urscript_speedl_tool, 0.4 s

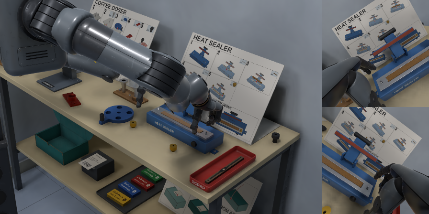R 163 890 1433, -6 100 6, 70 0 71, 58, tips 17 1 121, 28 96 124, 6 55 107, -13 40 66. L -17 891 1608, 10 99 -9, -71 1 -70, 96, tips 17 13 122, 29 -106 123, 6 -107 124, -13 -41 67. Base. Camera 1001, 1 50 87, 100 -2 0

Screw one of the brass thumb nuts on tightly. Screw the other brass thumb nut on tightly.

speedl(in_tool([0.000, 0.000, 0.000, 0.00, 0.00, 0.00]), a=5) # right
rq_move(0) # right
set_thumb([0.000, -0.011, 0.000]) # right
set_index([-0.001, 0.013, -0.003]) # right
set_middle([0.000, 0.064, 0.006]) # right
set_ring([0.000, 0.000, 0.000]) # right
speedl(in_tool([0.000, 0.000, 0.000, 0.00, 0.00, 0.00]), a=5) # left
rq_move(0) # left
set_thumb([0.000, 0.000, 0.000]) # left
set_index([0.000, 0.000, 0.000]) # left
set_middle([0.000, 0.000, 0.000]) # left
set_ring([0.000, 0.000, 0.000]) # left
set_base([0.000, 0.000, 0.000])
